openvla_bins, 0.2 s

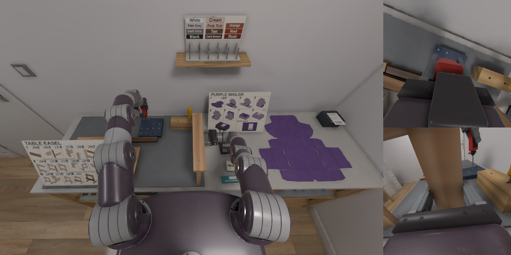R 39 65 944, -100 2 0, -1 -80 60, 70. L -328 -131 987, -9 15 98, 98 -16 12, 46. Base. Head -1 53. Camera 915, 0 -60 -80

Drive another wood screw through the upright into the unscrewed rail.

128 128 128 128 128 128 161 129 129 128 128 128 128 98 128 128 128 128 128
